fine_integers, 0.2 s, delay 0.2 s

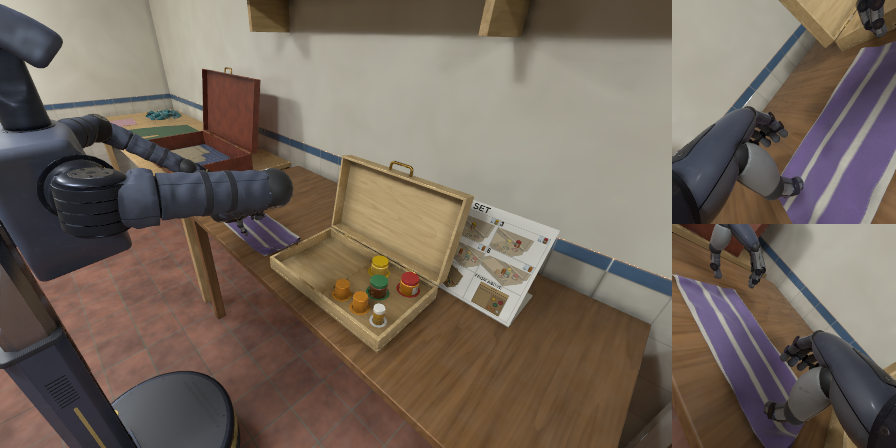R 532 53 90, 33 12 -94, 83 44 35, 60, tips 15 9 124, 21 84 125, 4 84 125, -12 85 122, -27 87 110. L 628 294 89, 35 -16 -92, -71 60 -38, 59, tips 15 -10 125, 21 -84 125, 4 -84 125, -13 -85 122, -27 -87 110. Base. Camera -29 -849 708, 65 56 -51, 66 -75 2
53190,5284,8984,14946,24766,4094,5991,1517,919,12405,2088,8400,12535,405,8420,12546,-1236,8454,12188,-2745,8727,10960,62790,29377,8864,-12264,25769,-4443,5940,1456,-960,12450,2086,-8374,12511,412,-8427,12521,-1257,-8462,12182,-2747,-8712,10962,0,0,0

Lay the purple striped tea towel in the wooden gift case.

53486,9206,8923,11737,27415,2870,5978,1524,928,12407,2085,8401,12532,408,8438,12549,-1233,8473,12189,-2737,8725,10961,65189,25061,8874,-8712,27761,-2965,5901,1462,-970,12452,2083,-8393,12511,416,-8406,12522,-1255,-8480,12183,-2736,-8710,10963,3,3,-3
